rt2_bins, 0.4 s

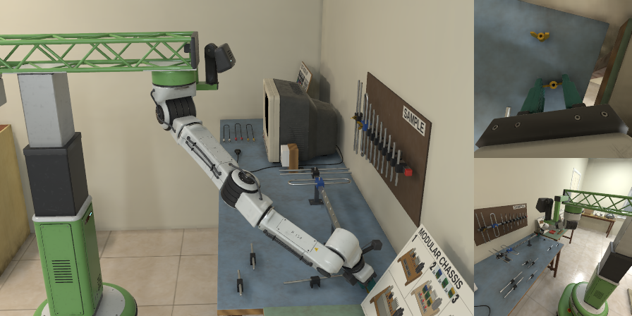R 928 -317 20, 47 28 -84, 51 -86 0, 35. Base. Camera 540 -1680 978, -1 93 -36, 100 0 -2

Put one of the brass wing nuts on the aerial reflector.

0 128 128 157 128 128 128 187 128 128 128
